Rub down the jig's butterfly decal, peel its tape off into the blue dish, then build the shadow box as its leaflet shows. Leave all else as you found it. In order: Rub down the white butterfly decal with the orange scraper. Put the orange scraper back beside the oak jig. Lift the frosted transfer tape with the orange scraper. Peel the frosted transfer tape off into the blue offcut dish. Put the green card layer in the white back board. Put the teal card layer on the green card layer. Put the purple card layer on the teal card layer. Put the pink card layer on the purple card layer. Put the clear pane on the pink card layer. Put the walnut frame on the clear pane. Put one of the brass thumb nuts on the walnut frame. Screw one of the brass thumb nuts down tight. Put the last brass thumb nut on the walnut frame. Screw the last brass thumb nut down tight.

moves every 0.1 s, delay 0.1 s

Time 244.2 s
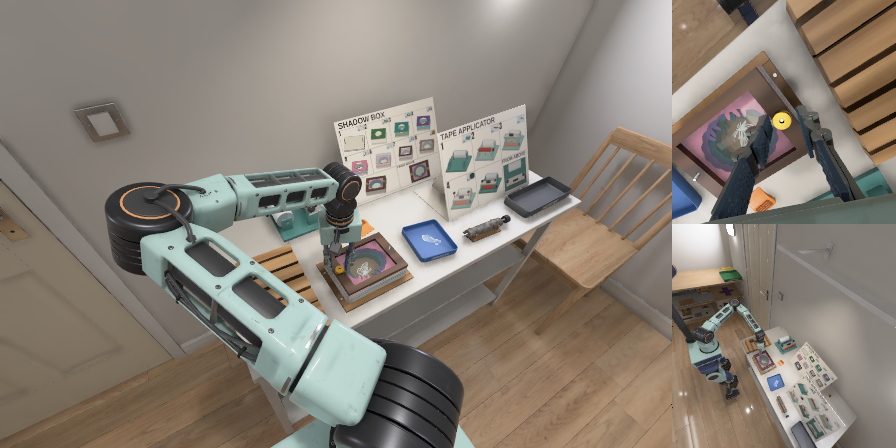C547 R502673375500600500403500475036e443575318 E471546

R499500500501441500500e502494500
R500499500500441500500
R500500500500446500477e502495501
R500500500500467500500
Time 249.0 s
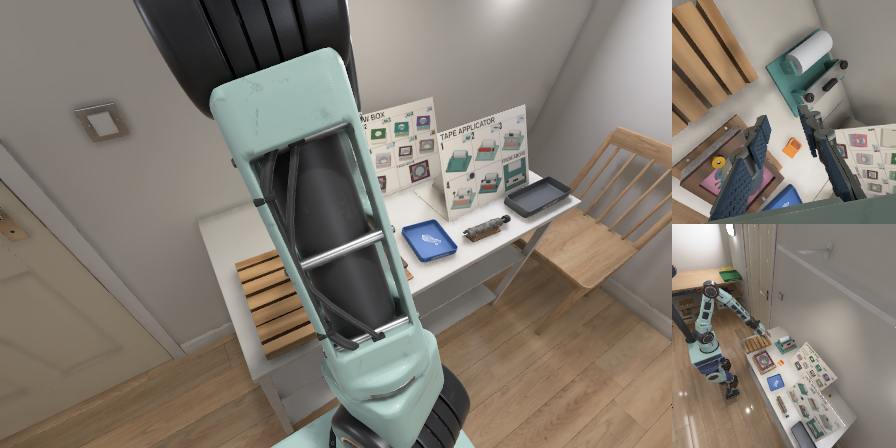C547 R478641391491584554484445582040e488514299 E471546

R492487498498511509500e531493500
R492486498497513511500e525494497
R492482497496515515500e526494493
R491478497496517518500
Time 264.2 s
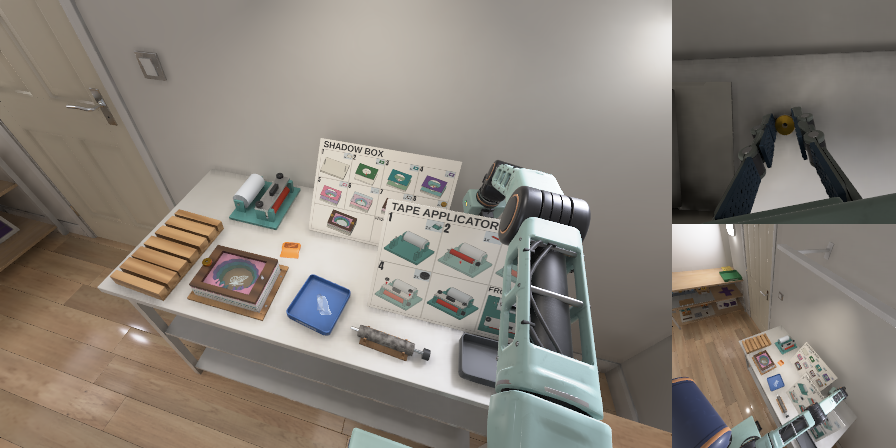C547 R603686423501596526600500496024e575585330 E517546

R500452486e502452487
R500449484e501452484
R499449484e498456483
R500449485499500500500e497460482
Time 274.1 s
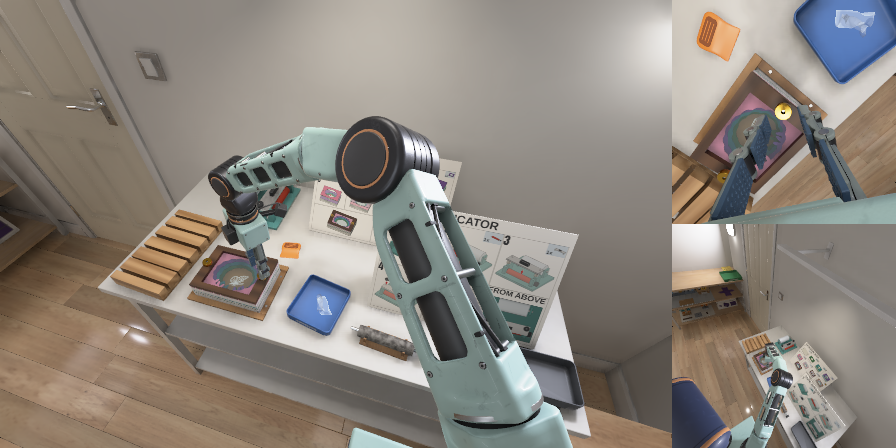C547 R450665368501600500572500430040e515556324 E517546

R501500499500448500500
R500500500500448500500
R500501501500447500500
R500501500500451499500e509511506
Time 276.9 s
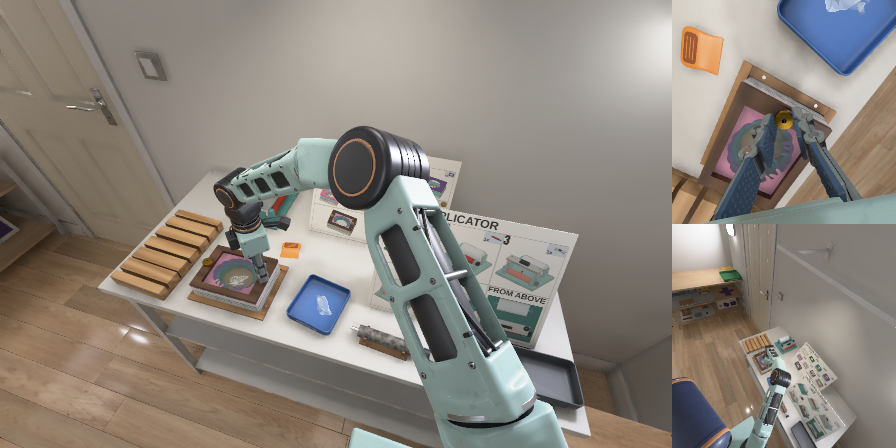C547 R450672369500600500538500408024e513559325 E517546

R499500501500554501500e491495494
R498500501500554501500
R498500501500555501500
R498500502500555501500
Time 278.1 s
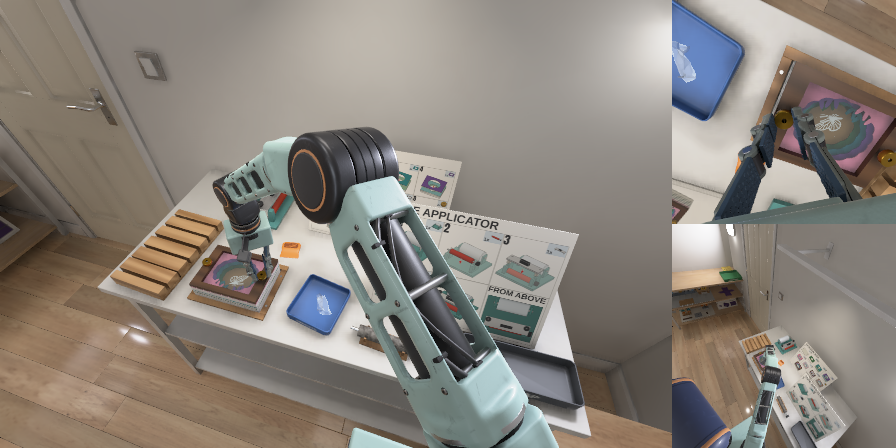C547 R450672368500600499404500473024e502554317 E517546

R500500500500554501500
R500500499500555501500
R500500499500555501500
R501500499500555501500
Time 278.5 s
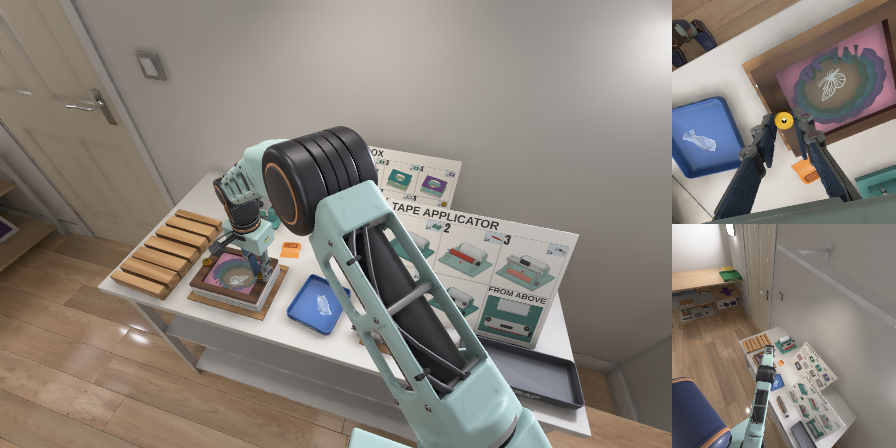C547 R450672368500600499415501553024e496553313 E517546

R501500499500554501500
R501500498500555500500
R501500498500556500500
R501500498500555500500
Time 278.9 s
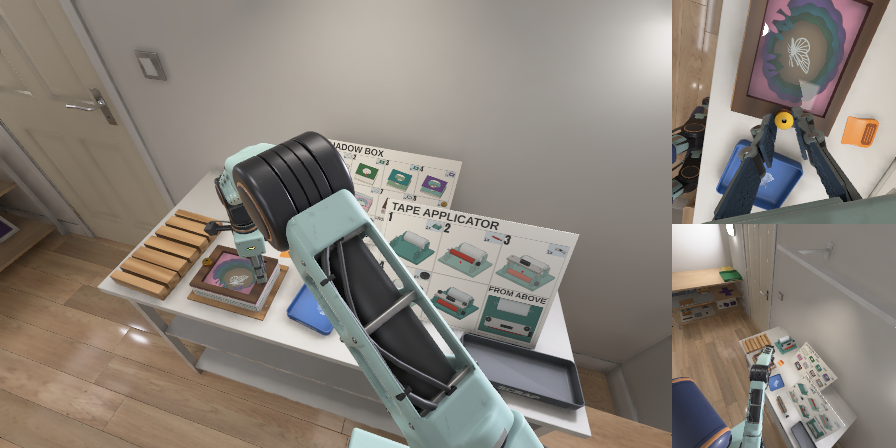C547 R450673368500600499483500599024e490553308 E517546

R502500497500554500500
R502500497500555500500e490500491
R502499497500552500500
R502500497499541500500
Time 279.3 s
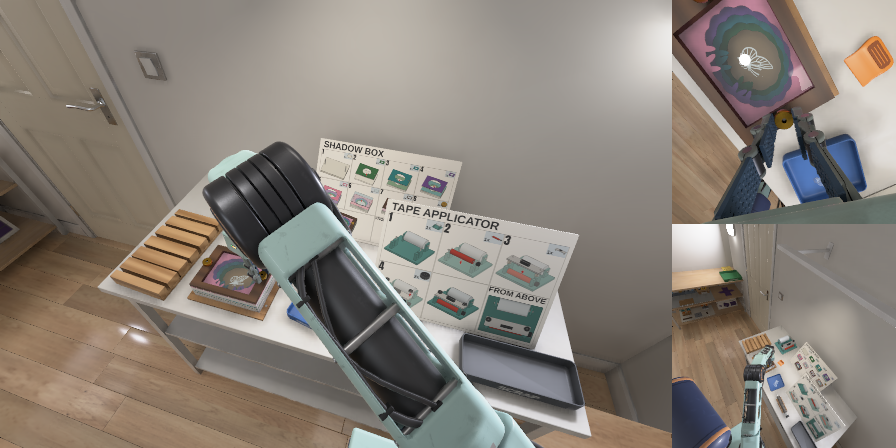C547 R451673368500600500562500579024e485554304 E517546

R502500496499530500500e486505489
R502500496499526500500e480509484
R503501495499524499500e469519476
R502500495499518499500e469523476
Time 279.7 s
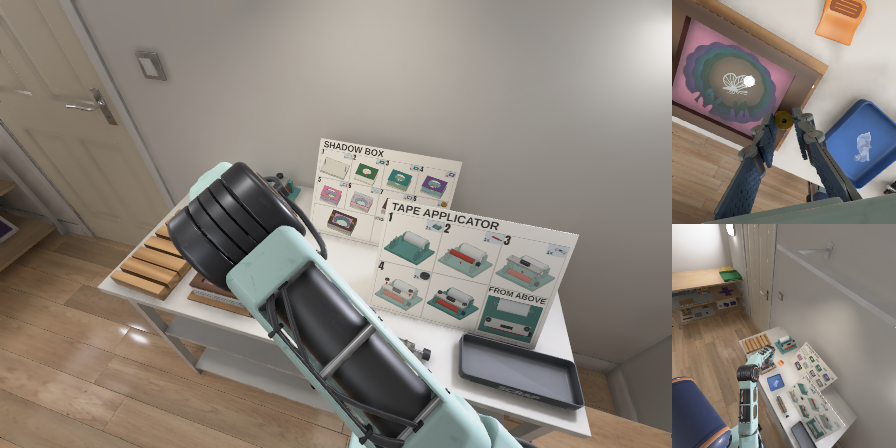C547 R451673368499600501591501541024e479556299 E517546

Re482515486
hold
hold
hold
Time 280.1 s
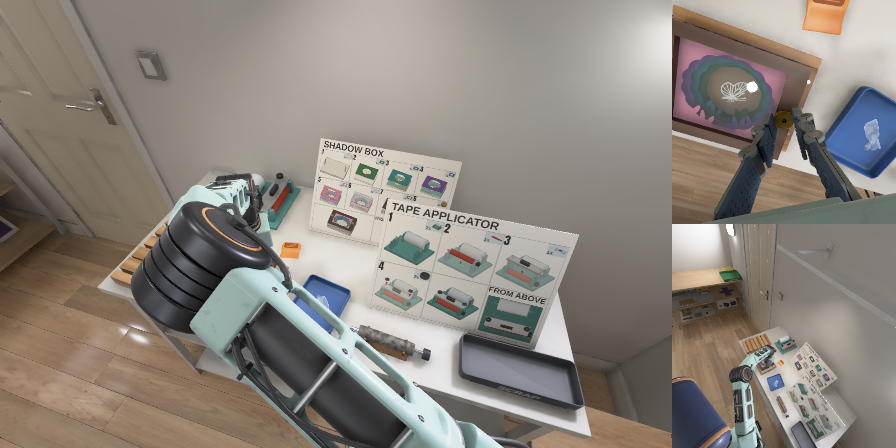C547 R450673368499600501595501530024e471562293 E517546

R502499496499499499511
hold
hold
hold
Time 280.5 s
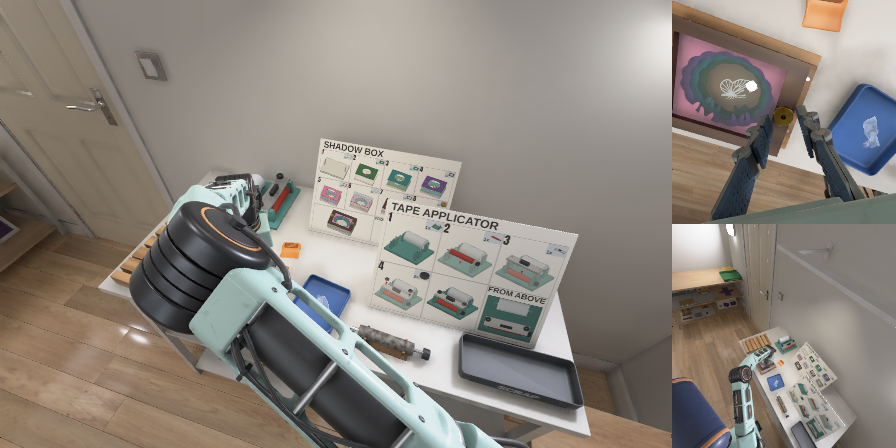C547 R451672368500600500595500530035e471562293 E517546

R500501500499488499500
R500501500500466499500
R500500500500450499500
R500500500500444499500
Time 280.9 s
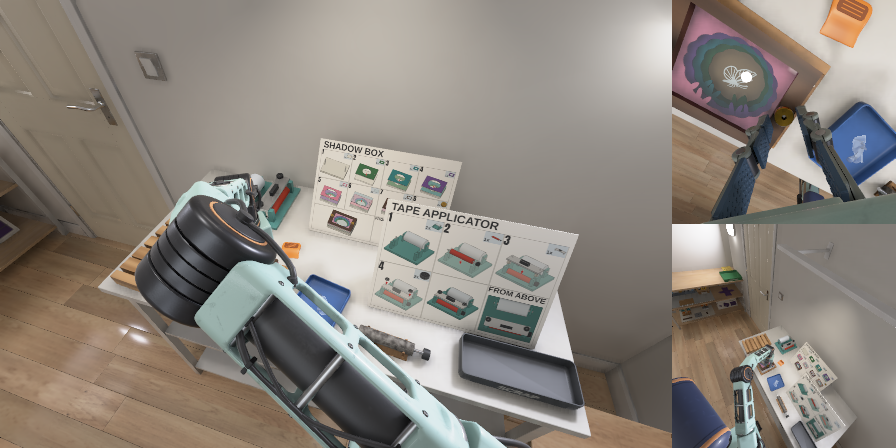C547 R451673367500600500579500561035e472561294 E517546

R500500501500446500500
R500500501500445499500
R500499500500446499500
R499500500500446499500
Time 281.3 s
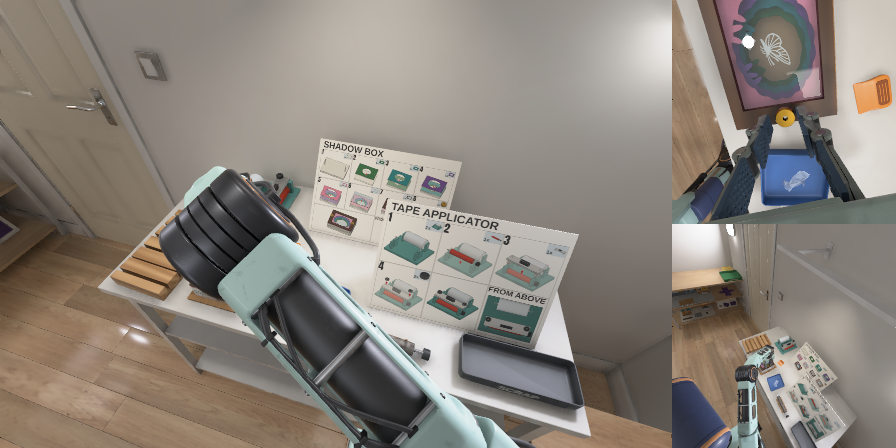C547 R451673368500600500508500600035e477557298 E517546

R500500501500445499500e510496509
R500500501500445499500
R500500500500445499500
R500500500499445499500
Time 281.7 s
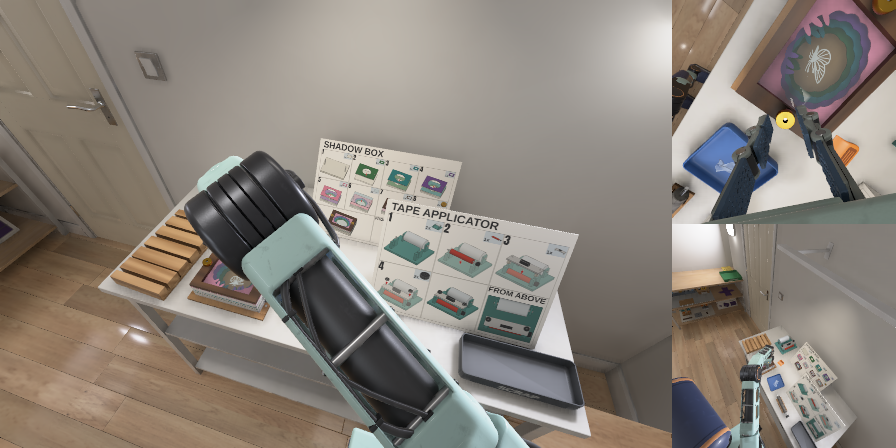C547 R451673368501600501430500572035e482555302 E517546

R500500501499447499500
R500500501500445500500
R500500500500444500500
R500500500500445499500
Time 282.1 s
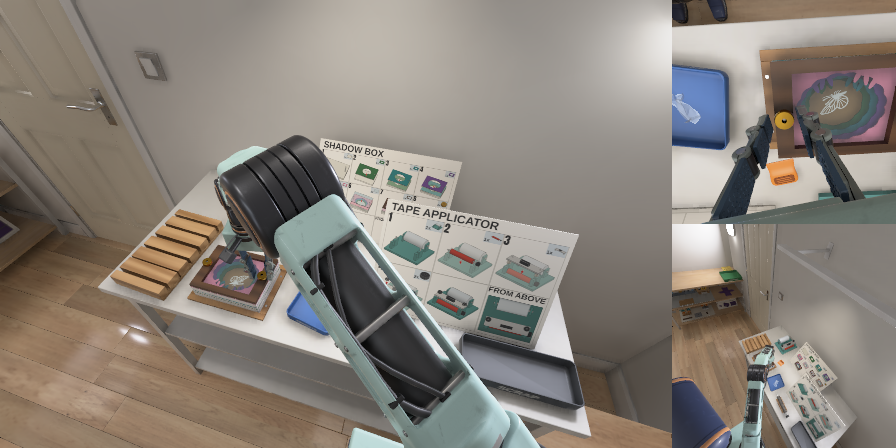C547 R451673368500600500400500497035e488553307 E517546

R500500500500445499500
R500500500500446499500
R500500500500446499500e511501508
R499500500500444499500
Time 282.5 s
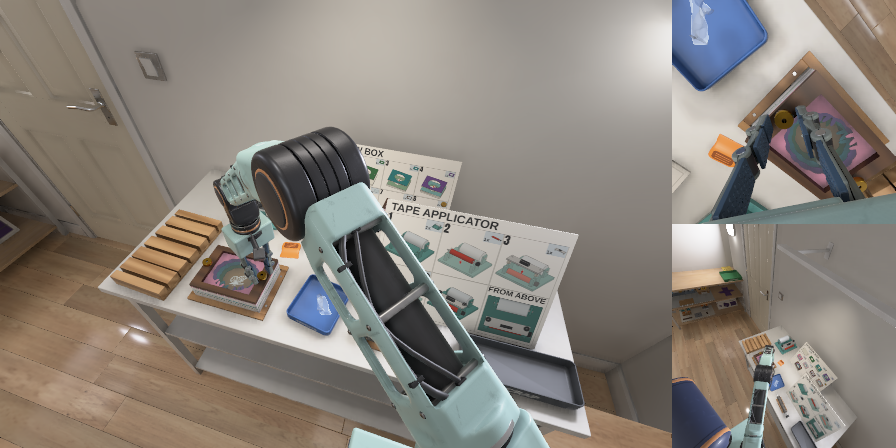C547 R450673368500600500436500423035e494552311 E517546

R500500500500446500500
R500500501500446500500
R500501501500446499500
R500501500500445499500
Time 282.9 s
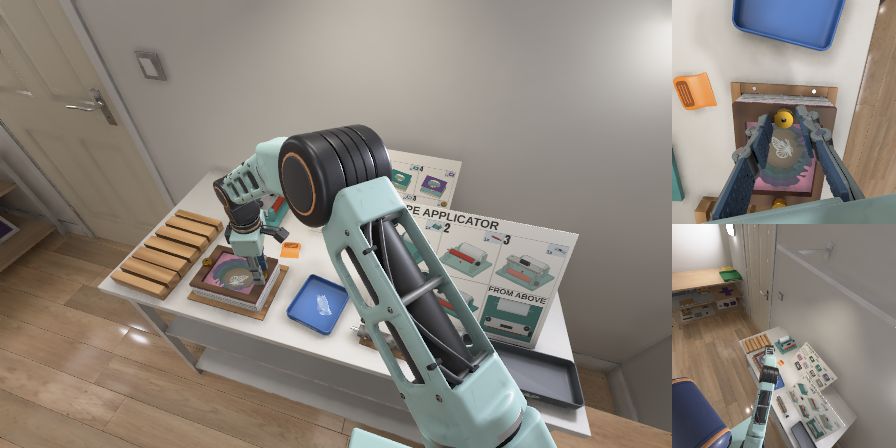C547 R450672368500600500514500401035e500553315 E517546

R500500500500445500500
R500500500500445500500
R500500500501446499500
R500500500501446499500
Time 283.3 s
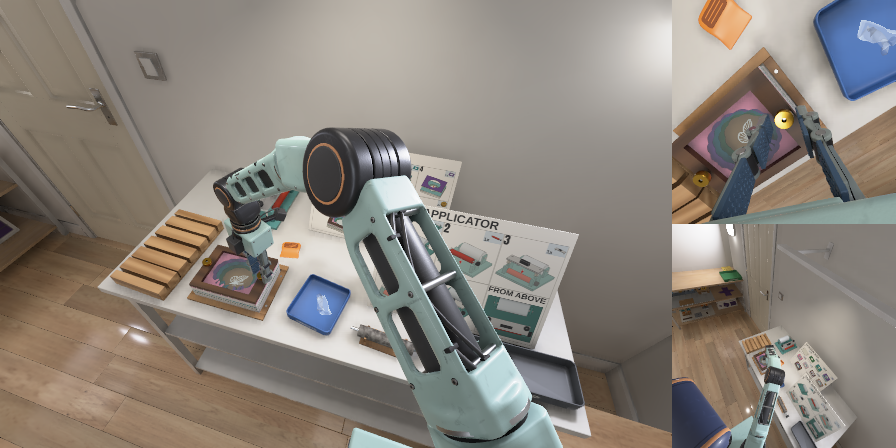C547 R450672368500600500583500445035e506555320 E517546

R500500500500446500500
R500501501500445500500
R500501501500444499500e509507507
R499500500500446499500
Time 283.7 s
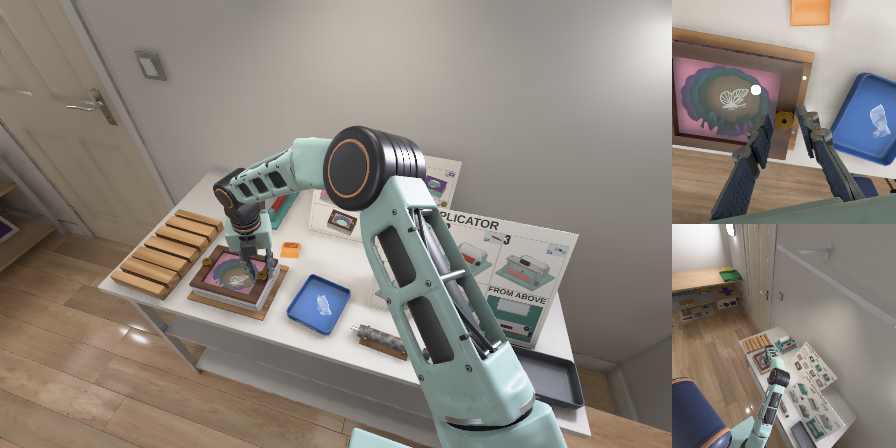C547 R450673368500600500597500526035e511558324 E517546

R499500500500459500477
R501500500500481500500
R500500500
hold
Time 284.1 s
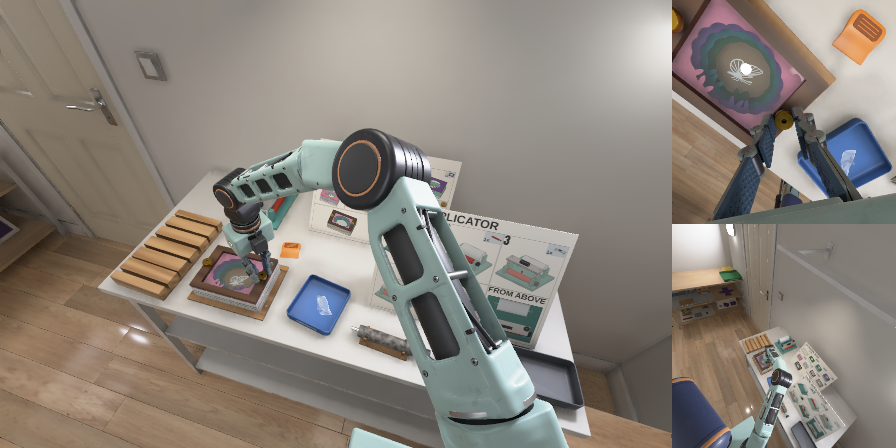C547 R450673369500600500573500568025e514561326 E517546

hold
hold
R500500500500513500500
R500500500500535501500
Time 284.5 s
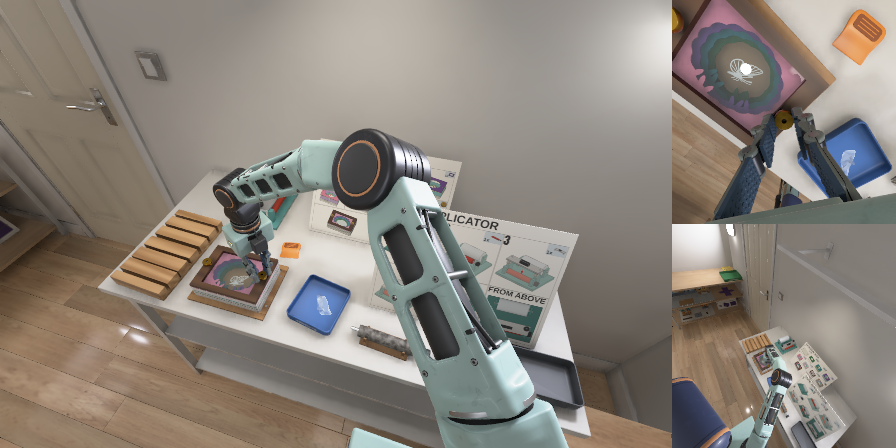C547 R450673369500600500575500566024e514561326 E517546

R500500500500550501500
R500500500500554501500
R499500500500554501500
R499500500499554501500
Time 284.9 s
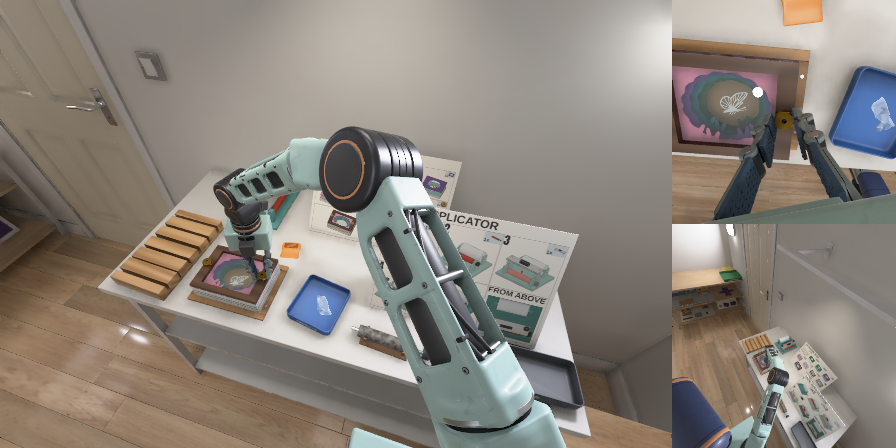C547 R450673369500600500600500498024e510558323 E517546

R499500500499556501500
R499499500500554501500
R499499500500555500500
R498499500500554500500
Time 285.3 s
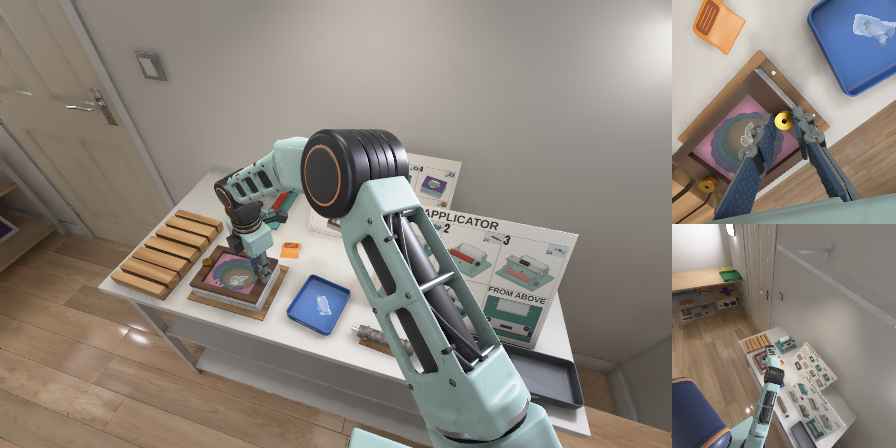C547 R451673369500600499566499424024e505555320 E517546

R498499500500556501500
R498499501500555501500
R498499501500555501500
R498499501500554501500
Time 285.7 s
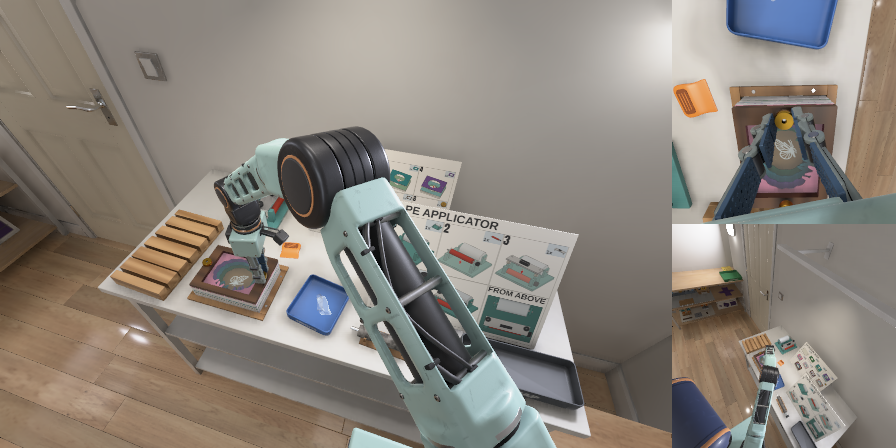C547 R451673368500600500486500401024e499554316 E517546

R498499501500554501500
R498499501500555501500e484499488
R499499501500556501500
R499499501500555501500
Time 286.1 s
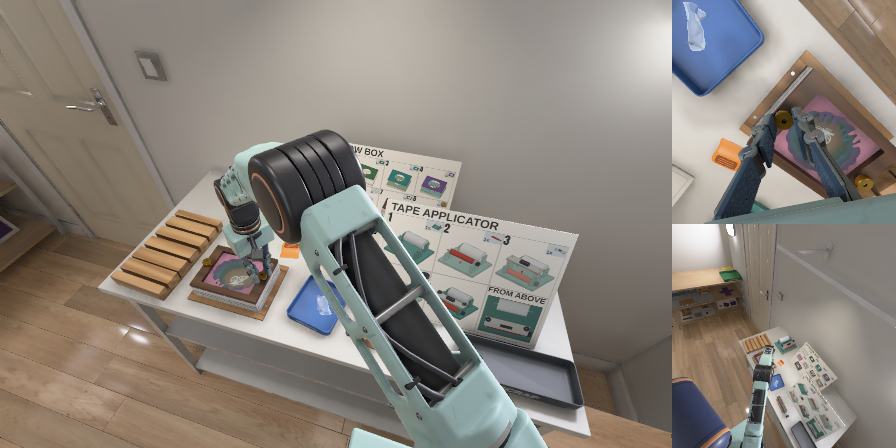C547 R451673368501600499417500444024e493553311 E517546

R499499502501554501500
R499499502501555501500
R499499502501556501500
R500499501501556501500
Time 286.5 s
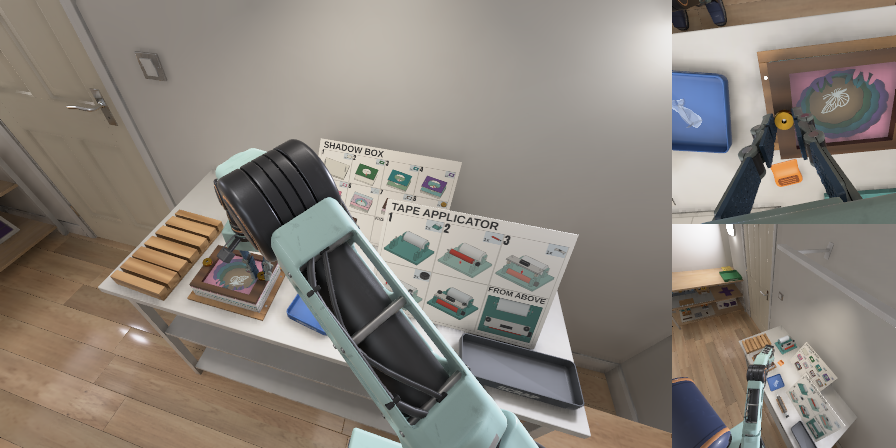C547 R450673368501600499403501523024e487554307 E517546

R500499501501555502500
R500499501501555501500
R500499501501555501500
R500499501501555501500
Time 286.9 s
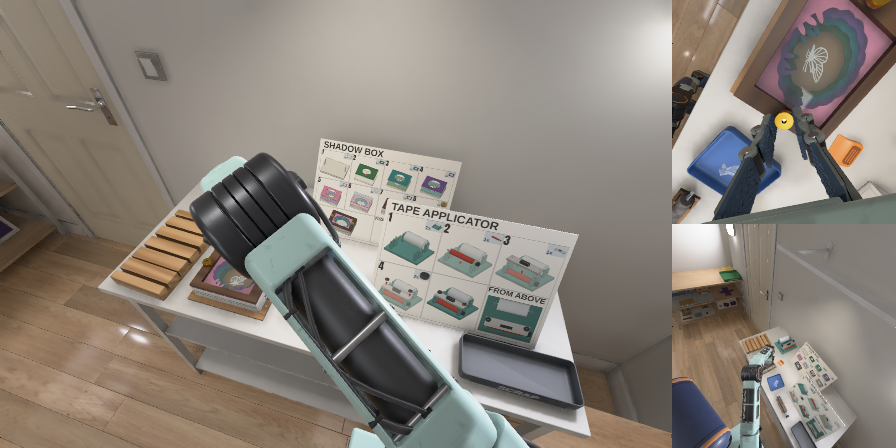C547 R450673368500600499453501588024e482556303 E517546

R500499500501554500500
R501499500501555500500e485508488
R501499500501555500500
R501499500500556500500
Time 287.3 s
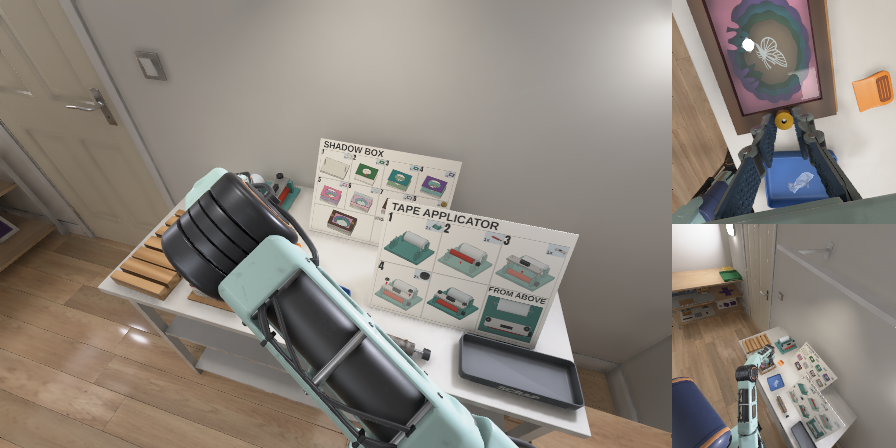C547 R450673368500600500534501594024e477558299 E517546

R501499499500555501500
R501500499500555501500
R500499499500543500500e489510491
R500499499500520500500
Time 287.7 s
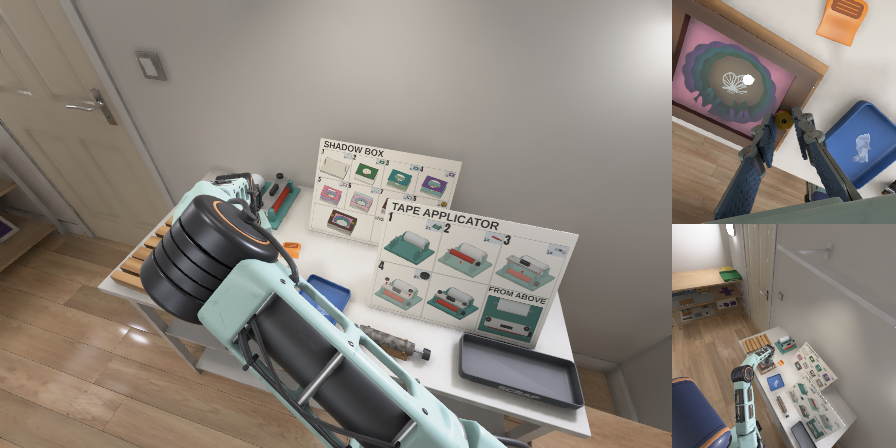C547 R450673369500600500592500539024e472561295 E517546

hold
hold
R500499499500499500511
hold
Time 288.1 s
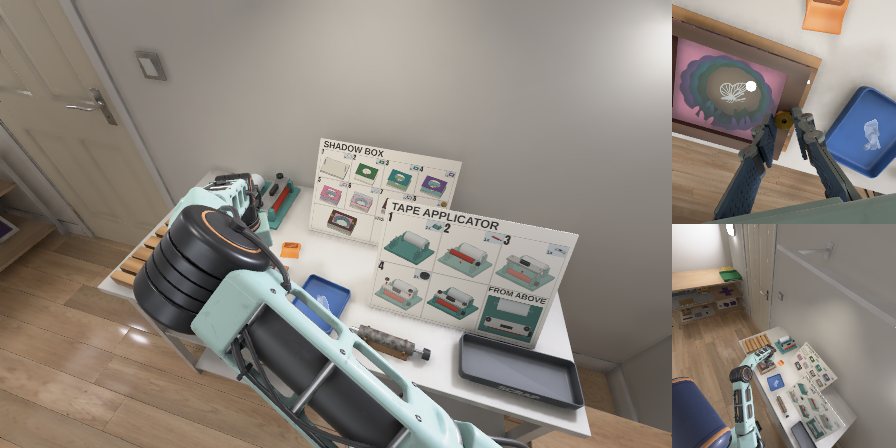C547 R450673369500600500595500530024e470563293 E517546

hold
hold
R500501500500496500500
R500501500500477499500
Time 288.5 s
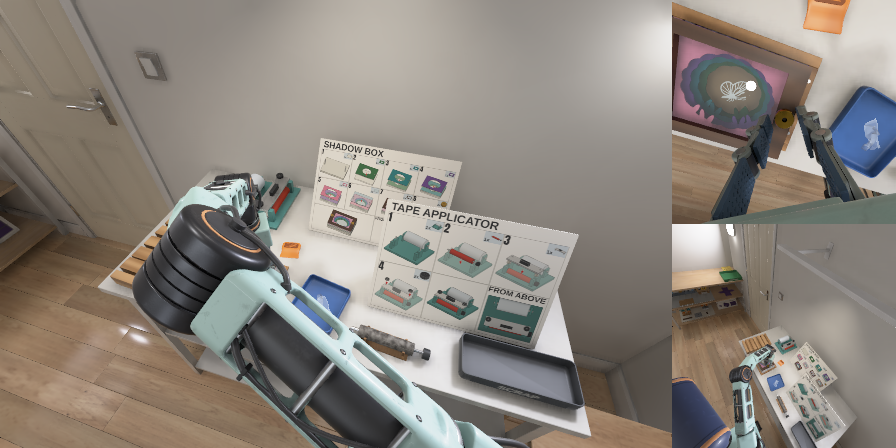C547 R450673368500600500595500531035e470563293 E517546

R501500500500456499500
R500499500500446499500
R500499501500445499500
R500500500500445499500
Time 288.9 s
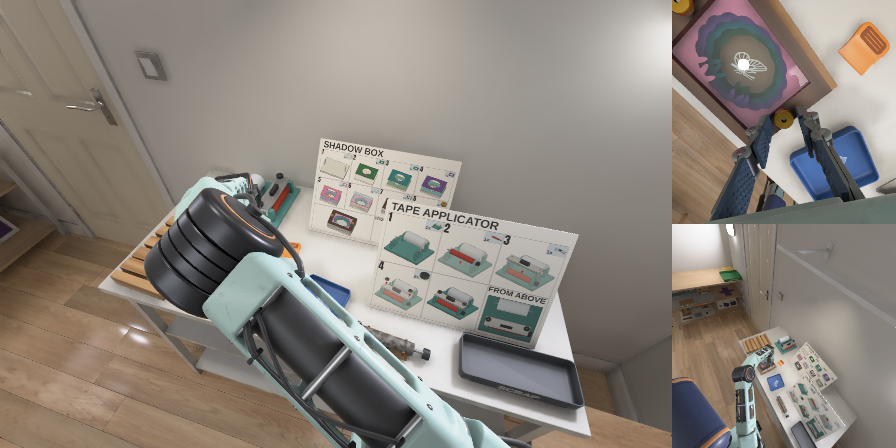C547 R450673368500600500556500583035e473560296 E517546

R500500500500445499500
R500500500500445499500
R500500501500445499500e510495509
R500500500499446499500
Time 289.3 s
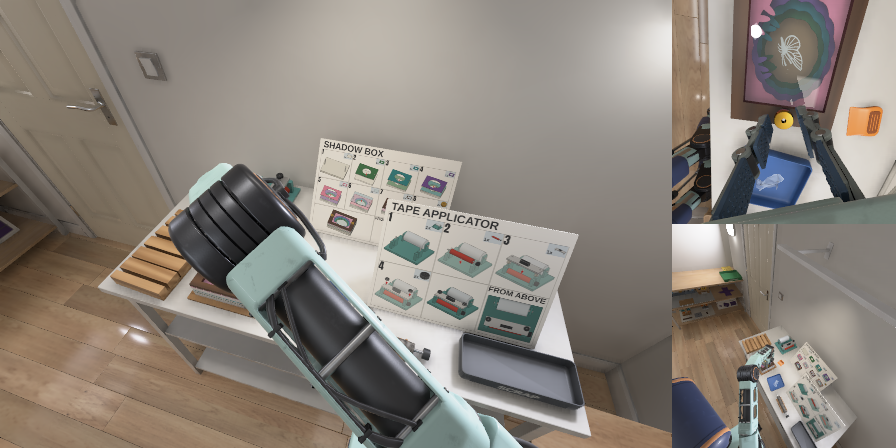C547 R450673368500600501476500597035e478557300 E517546

R500500500499445499500
R500499501500445500500
R500500500500446500500
R500500500500446499500
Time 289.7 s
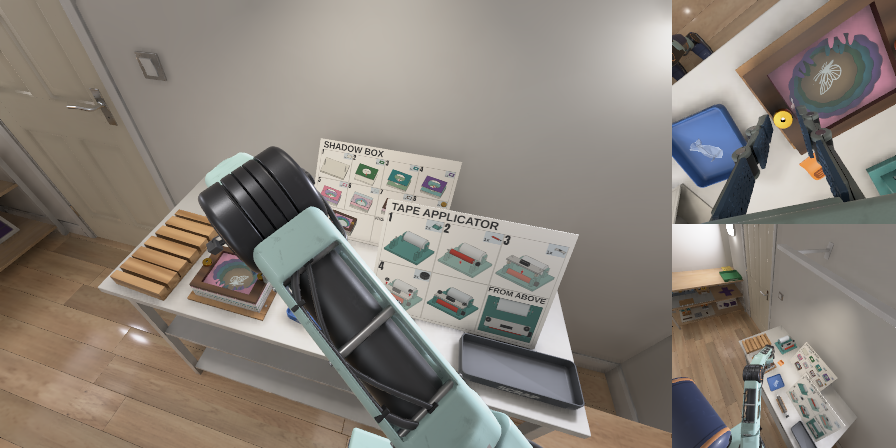C547 R450673369500600500412500547035e484555304 E517546

R500500500500445499500
R500500500500445499500
R500500500500446499500e510499508
R499500500500445500500
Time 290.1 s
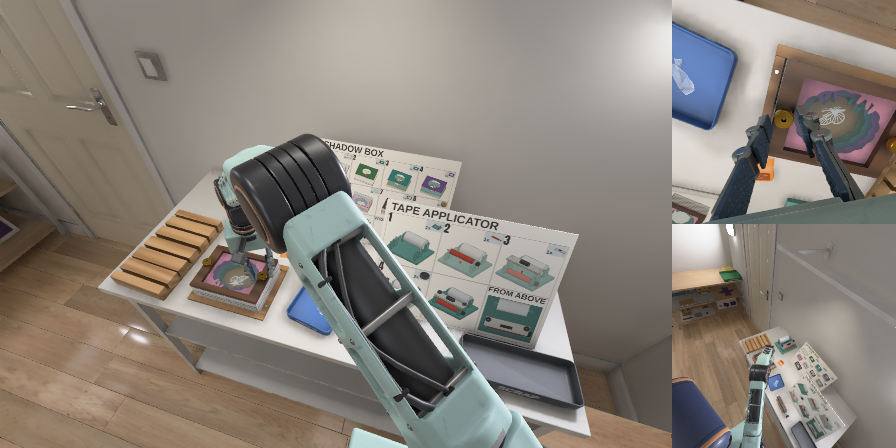C547 R450673368500600500406500465035e490553308 E517546

R499500500500446500500
R501500500500446499500
R500500500500446499500
R500500500500446499500
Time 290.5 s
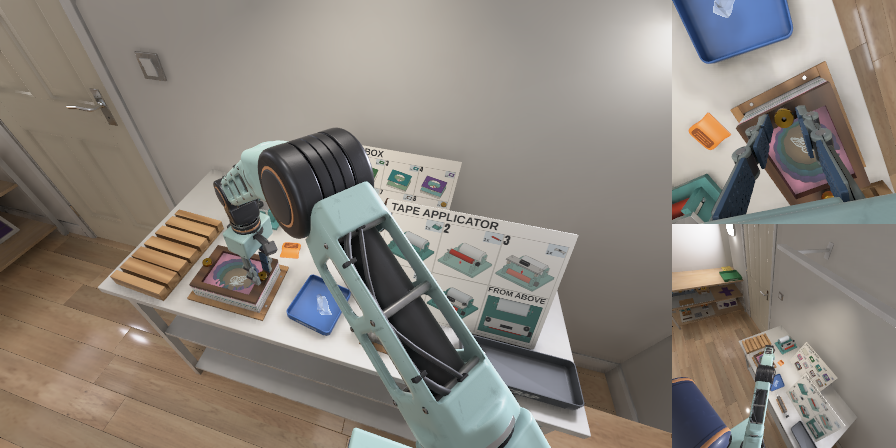C547 R450673368500600500463500407035e495553313 E517546

R500500500500445499500
R500500500500445500500
R500500500500445500500
R501501500500446499500
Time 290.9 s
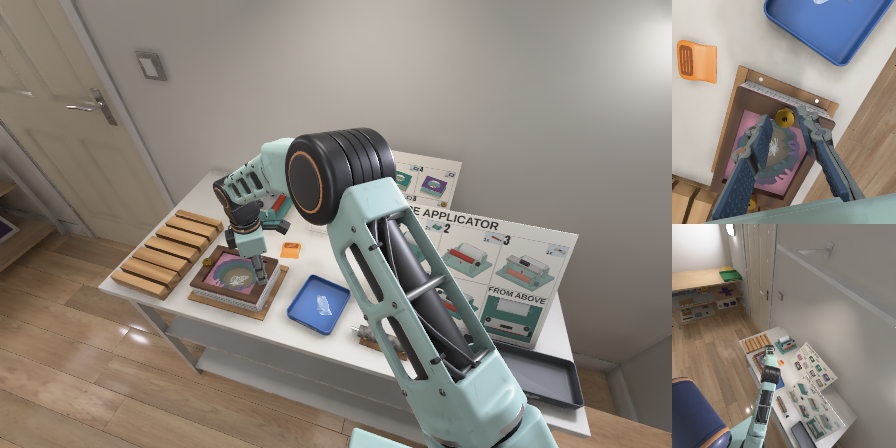C547 R450673369500600500545500411035e501554317 E517546

R500501500501446499500
R500500500500446500500
R500500500500446500500
R500500501500446500500e510505506
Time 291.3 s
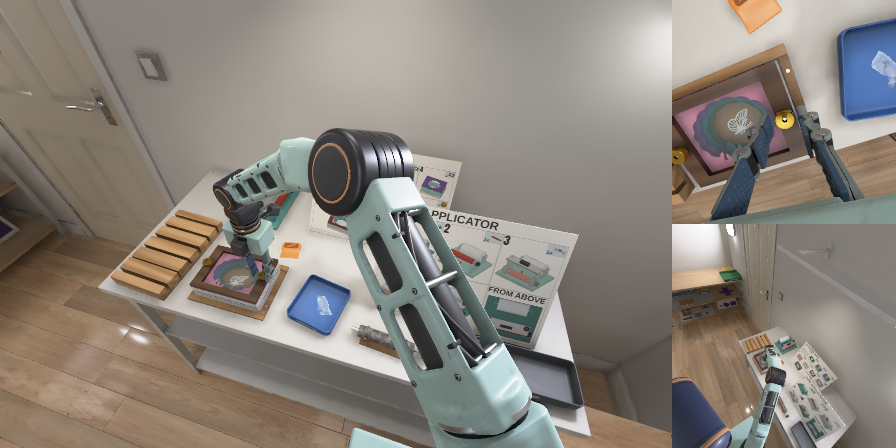C547 R450673369500600500596500473035e507556321 E517546

R500501500500445500500
R500500499501445499500
R500500500501449499477
R500500500500469500500
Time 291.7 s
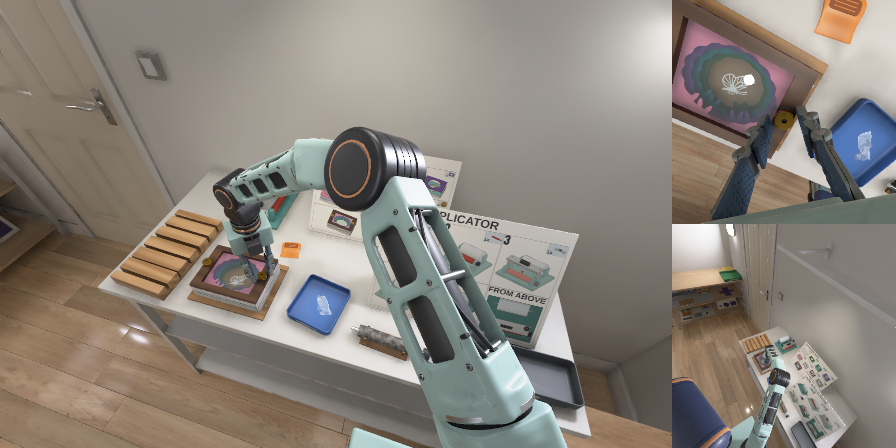C547 R450673368500600500584499553035e511559324 E517546

hold
R500500500500499500500
hold
hold
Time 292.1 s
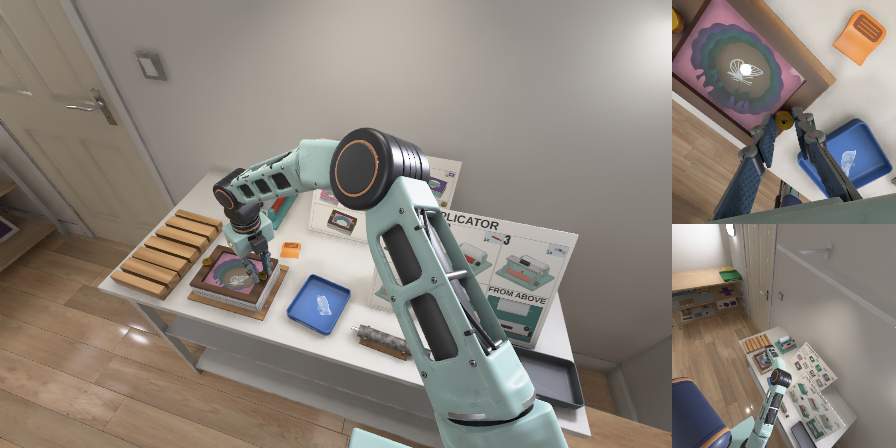C547 R450673369500600500573500568024e513560325 E517546

R500500500500504500500
R500500500500524500500
R500500500499544501500
R500500500499554501500
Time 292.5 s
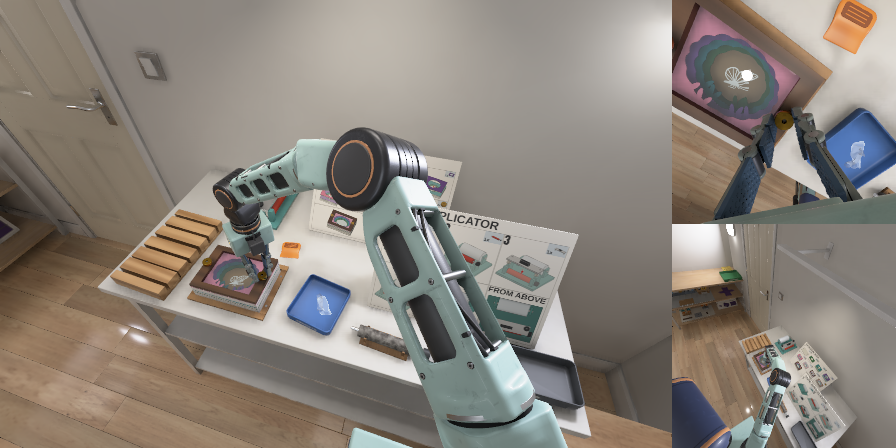C547 R450673369500600500588500547024e512559325 E517546

R500500500500554501500
R499500500500554501500
R499500500500556501500
R499500500500555501500
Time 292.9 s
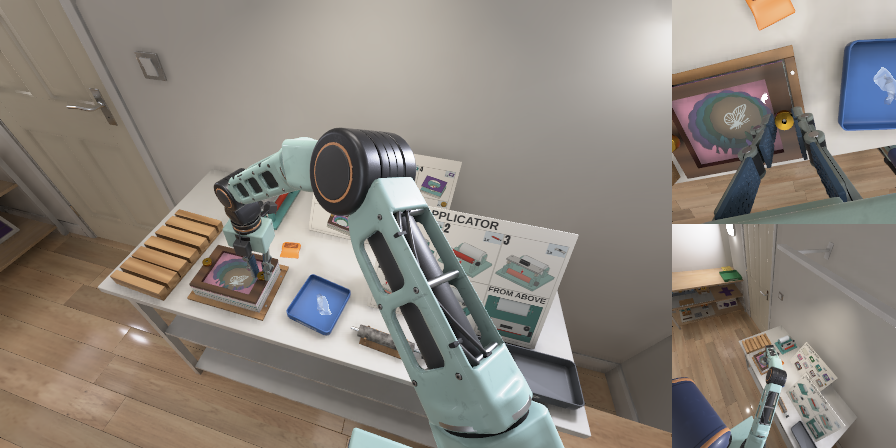C547 R450673369500600500595500467024e507557322 E517546

R498500500500555501500
R498500500500555501500
R498500500500556501500
R498500501500555501500
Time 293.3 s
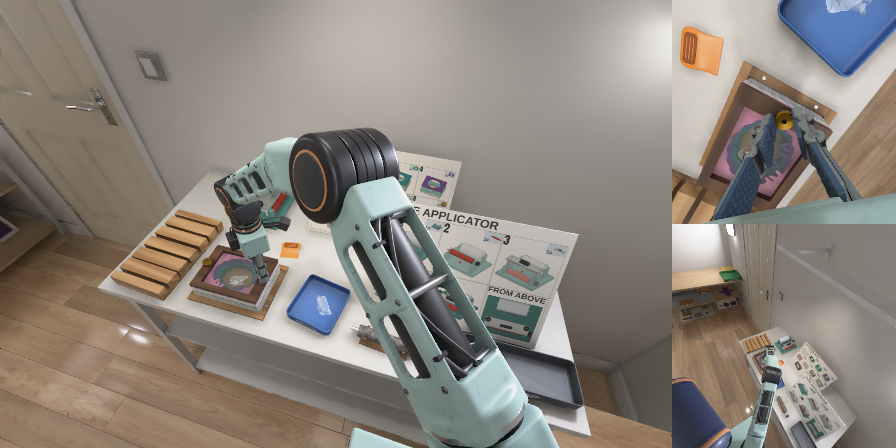C547 R451673369500600500539500408024e502554318 E517546

R498500501500555501500
R498500501500554501500
R498500502500554501500
R498500502500555501500
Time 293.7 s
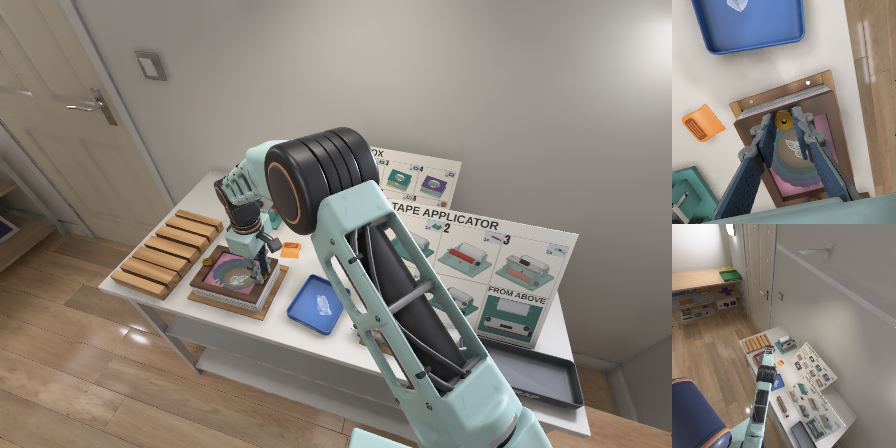C547 R451673368501600500457500410024e496553314 E517546

R498500502500555501500
R498500502501555501500e484500488
R498500502501554501500
R499500502501555502500
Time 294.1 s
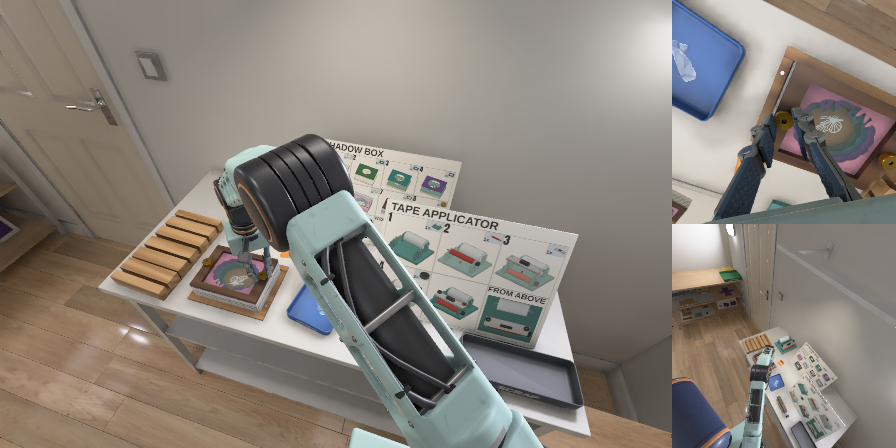C547 R450674368501600499404501472024e490554309 E517546

R499500503501555502500
R499499503501554501500
R500499502501554501500
R500499502501554501500
